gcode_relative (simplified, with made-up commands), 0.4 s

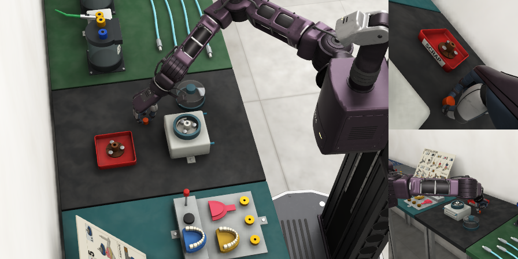R 578 -189 14, 0 0 -100, 95 31 0, 5, tips 13 26 104, 13 51 105, 5 37 59, -8 34 52, -18 33 47. Base. Camera 592 980 1566, -8 -58 -81, -100 9 3

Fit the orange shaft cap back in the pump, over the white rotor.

G91 G1 X-1.6 Y0.6 Z13.2 A0.0 B0.0 C0.0 S0.0
M100 (middle) 0.1 0.1 -2.9
M100 (ring) 0.1 -0.2 -2.1
M100 (little) -0.1 0.3 -2.1
